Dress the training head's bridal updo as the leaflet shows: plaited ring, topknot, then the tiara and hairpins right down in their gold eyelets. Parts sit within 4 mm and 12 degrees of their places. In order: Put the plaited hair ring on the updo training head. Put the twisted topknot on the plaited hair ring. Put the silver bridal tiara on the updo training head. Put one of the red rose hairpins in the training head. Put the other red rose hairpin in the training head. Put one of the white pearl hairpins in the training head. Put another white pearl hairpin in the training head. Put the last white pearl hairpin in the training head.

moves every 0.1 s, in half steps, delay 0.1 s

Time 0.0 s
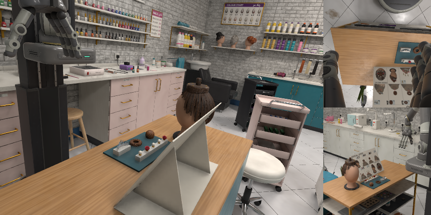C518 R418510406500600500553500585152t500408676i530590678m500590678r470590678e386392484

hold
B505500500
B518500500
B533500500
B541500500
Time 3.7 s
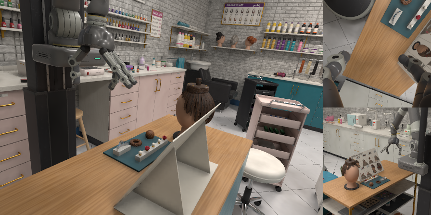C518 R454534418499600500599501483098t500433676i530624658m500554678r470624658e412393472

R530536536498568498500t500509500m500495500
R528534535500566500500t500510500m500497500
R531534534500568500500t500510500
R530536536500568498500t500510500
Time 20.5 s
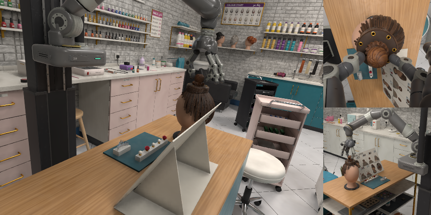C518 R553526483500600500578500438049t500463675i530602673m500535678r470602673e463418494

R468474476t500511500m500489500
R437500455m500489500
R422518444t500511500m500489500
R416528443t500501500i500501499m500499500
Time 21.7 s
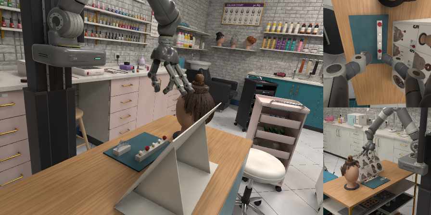C518 R508541452503600499580497441017t500478676i530622659m500518678r470622659e442403482

R423558452496496497500t500505498i500501499m500494498r500501499
R424560457496496497500t500499501i500505496m500505502r500504497
R428566459i500505496
R431572462498496498500
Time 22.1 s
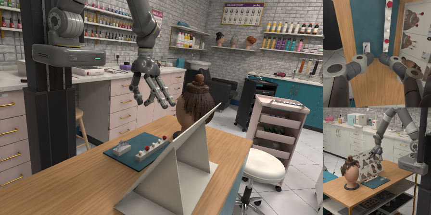C518 R491555442505600497582494444011t500481675i530620661m500515677r470624658e440403475

R437576465498496498500i500504497
R440580471498498498500
R452584482496498497500
R465582490496498497500
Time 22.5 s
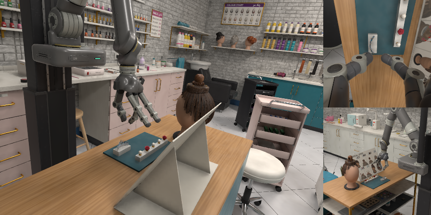C518 R477572435507600496583492445016t500479676i530624657m500518678r470624658e444410462

R480564497498498498500
R492544501
R498522502
hold
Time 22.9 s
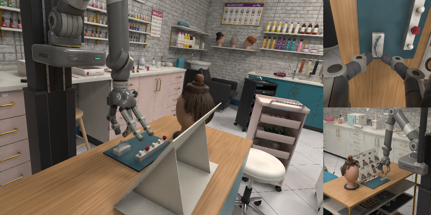C518 R474585434508600495584491447016t500479676i530624658m500518678r470624658e449419452

hold
hold
R500516500
R500532500t500504500m500495500
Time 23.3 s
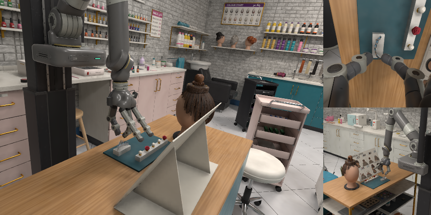C518 R474585434508600495584490447016t500479676i530624658m500518678r470624658e450420452

R500534500t500505500
R500526500m500494500
R500516500t500505500m500494500
Rt500505500m500494500
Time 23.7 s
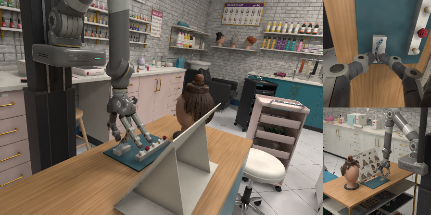C518 R474592434508600495584491447007t500483676i530624658m500513678r470624658e453426448

Rt500505500m500494500
Rt500501500m500498499
Rt500504498i500499500m500492496r500499500
Rt500508496i500496504m500486493r500496504
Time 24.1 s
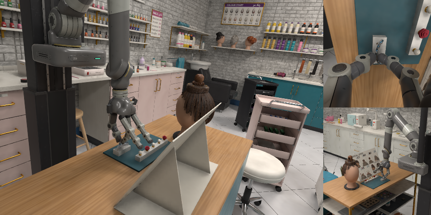C518 R474592434508600495584490447001t500486676i530624658m500510679r470624658e454426448

R500498500t500511495i500492506m500482491r500492507
R500482500i500492506r500492506
R500464502t500511495i500492506r500492506
R498448510i500492505r500493505
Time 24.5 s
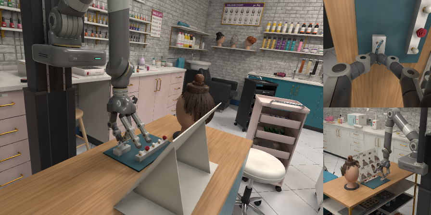C518 R474590434508600495584490447000t500487675i530615665m500509678r470615665e453425449

R499436518i500492505r500492505
R505424531i500492505
R509414542i500492505r500494503
R514412547i500492504r500494503
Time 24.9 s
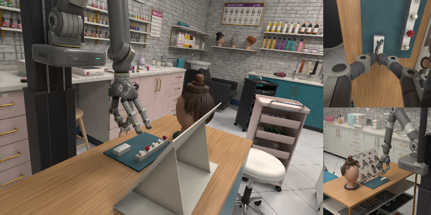C518 R475575439509599495584490447000t500487675i530606671m500509678r470606671e446413458

R522414550500500500500i500495503r500494503
R530418552i500497501r500493503
R538420553498500498500i500496501r500494503
R544422552i500498501r500495502
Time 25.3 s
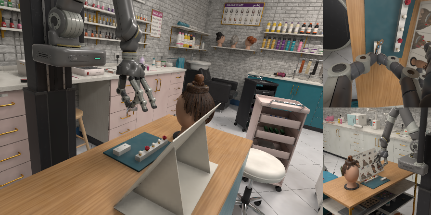C518 R480556450510599494584489447000t500487675i530599675m500509678r470599674e436401476

R548426553498500498500i500497501
R554432552497500495500
R560434551497500495500
R564438552497500495500
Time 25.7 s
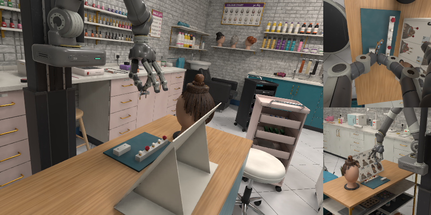C518 R491540462513599492583485447000t500487675i530595676m500509678r470595676e425394489

R569444550497500495500
R573450549497498495500
R577456548499498496500
R581460546499500494500
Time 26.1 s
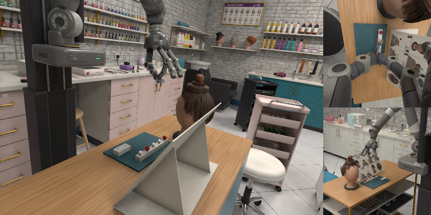C518 R506527473516598489583480448000t500487675i530595676m500509678r470595676e423393494

R586464545497500493500
R588470543497500495500
R588478541497500495500
R587486537497500495500
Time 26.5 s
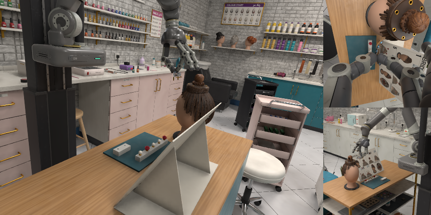C518 R525520483519597487582477448000t500487675i530595676m500509678r470595676e430396498

R578492532499500496500
R559500522499500496500
R538506513
R517506505
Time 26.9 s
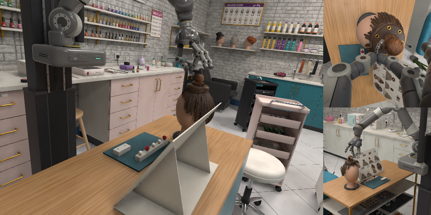C518 R541519489521597485581474448000t500487675i530595676m500509678r470595676e440401501

R504502501
hold
hold
R498510500501496496500
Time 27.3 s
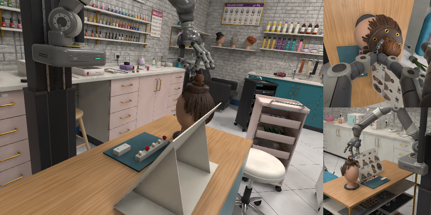C518 R542520489522596486581474448000t500487675i530595676m500509678r470595676e442402502

R496522501501492496500
R494524501
R498520500
R500520498
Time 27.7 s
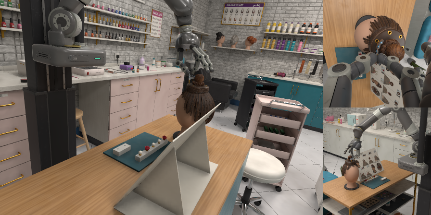C518 R542524490524596487583472451000t500487675i530595676m500509678r470595676e442402501

R500520498
R500514500
hold
R500500500
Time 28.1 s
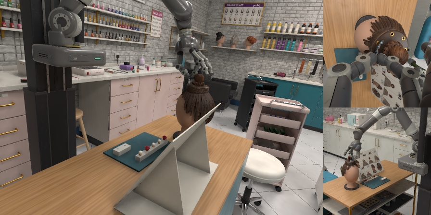C518 R542527489524596487583472451000t500487675i530595676m500509678r470595676e444404502

hold
Rt500508497m500487495
R498500500t500503499m500496498
R498500502t500499500m500501500
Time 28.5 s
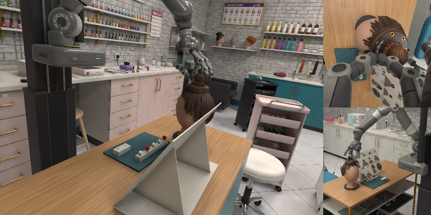C518 R542527489524596487583472451000t500487675i530595676m500509678r470595676e445404502

Rt500498500m500502500
Rt500497500m500502500
hold
hold
R503478496t500500499
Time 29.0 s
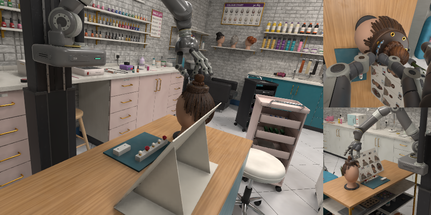C518 R542527490524596487583472451004t500484676i530595676m500512678r470595676e444404502

R500458488500506502500t500498500i500502499m500505500r500502499
R475460465499526504500t500489500i500515492m500513500r500515492
R449478445501548506500t500488501i500517491m500513500r500517491
R438498435501562508500i500517490r500517490
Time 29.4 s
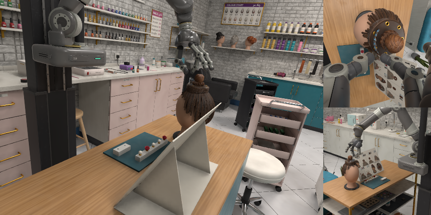C518 R538520484520596484576474440016t500480675i530602673m500519678r470602673e441402501

R438514435502570511500i500515489r500515489
R444526438502572511500i500513490m500502500r500513490
R449536441505570509500i500510492r500510492
R454544448505570509500
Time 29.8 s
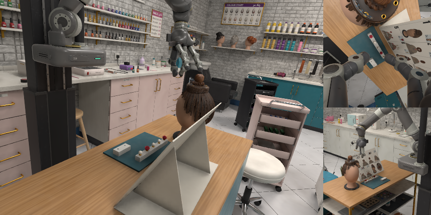C518 R525524470504598479536479409030t500472676i530620660m500526678r470621660e441401502

R459550452505570509500i500503498
R469558458507570507500e551534499
R474564463507570505500r500501499e554538493
R481568470508570503500
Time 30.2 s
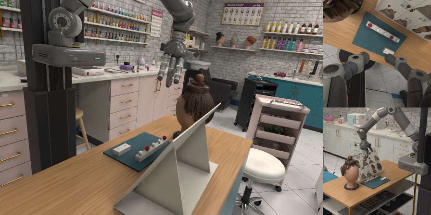C518 R516536460489598487485485402031t500472676i530625657m500526678r470624657e450407501

R486572475510570502500
R493574483510570502500
R498576487508570499500
R501578494509570497500
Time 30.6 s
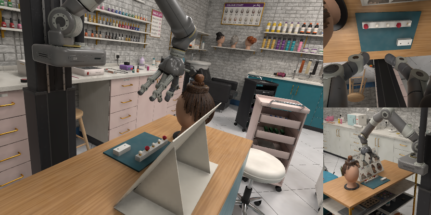C518 R514552456483599501436490424031t500472676i530625657m500526678r470625657e462417496

R505580497509568495500
R510584500509568495500
R513586506507570495500
R518586513505566493500
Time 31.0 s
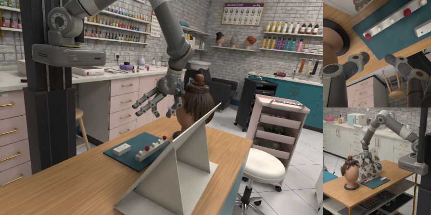C518 R515570456489598515406495467031t500472676i530625657m500526678r470625657e471428491

R520582514505558493500
R516566511503544492500
R511546508501528494500
R505520505501512496500
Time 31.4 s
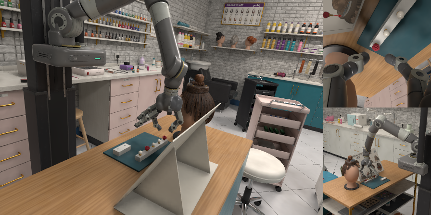C518 R519587459500598521400499507031t500472676i530625657m500526678r470625657e478439488

hold
R500498500498500498500
R500500502
hold
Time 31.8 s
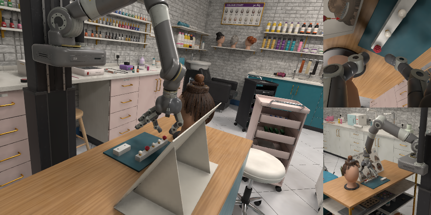C518 R520588459502598521401500510031t500472676i530625657m500526678r470625657e479441487

hold
hold
R498516500
R498534500t500505500m500496500
R498538498t500506500m500495500
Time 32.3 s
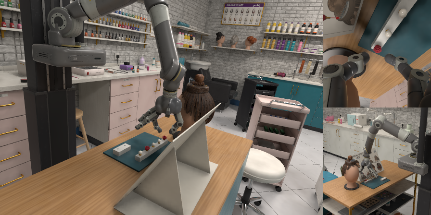C518 R520590459502598521400500510031t500472676i530625657m500526678r470625657e479441487

R500528498m500495500
R500516500t500506500m500495500
Rt500506500m500495500
R498502500t500506500m500495500
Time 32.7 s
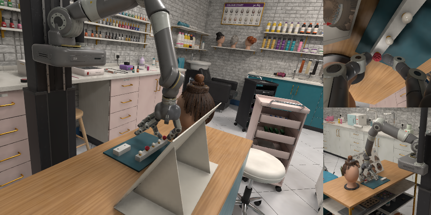C518 R520596459502598521400500510020t500478676i530625657m500521678r470625657e481446485

Rt500501499m500498499
Rt500503498i500498501m500493497r500497503
Rt500506497i500494505m500489495r500494505
R500498500t500508497i500493506m500488495r500493506
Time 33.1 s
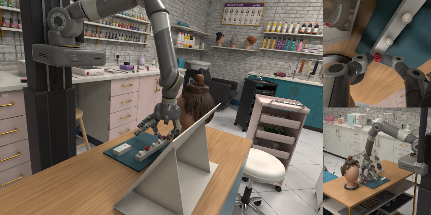C518 R519596459502598521400500510016t500480676i530624657m500519678r470624657e481446485

R500480500i500492506r500492506
R498460502500498500500i500492506m500489496r500492506
R488442510500486500500i500492506r500492506
R474430520500474500500i500492505r500492505
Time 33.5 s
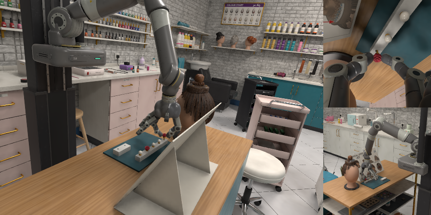C518 R519592459502598520400500509015t500481676i530615665m500518677r470615664e480443486

R464420530502462500500i500492505r500492505
R459412538502452502500i500492505r500492505
R461406540500446502500i500492505r500492505
R464404543500442502500i500492505r500492505
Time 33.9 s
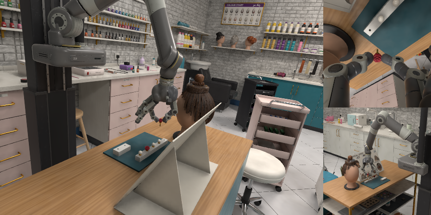C518 R512575465497598521402501482015t500481676i530606671m500518677r470606670e471428491

R472404546500438502500i500494503r500492504
R480402545500434502500
R488402547501434504500
R498400546501432504500i500498501r500497501
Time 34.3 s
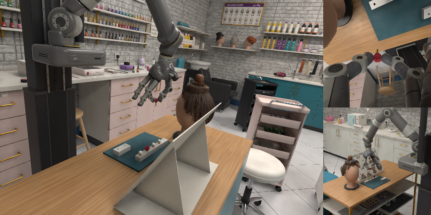C518 R505554475489598516420501440015t500481676i530598675m500518677r470597675e456412498

R513400545500430502500
R527402543500430502500
R544410540500430502500
R561416537500430502500
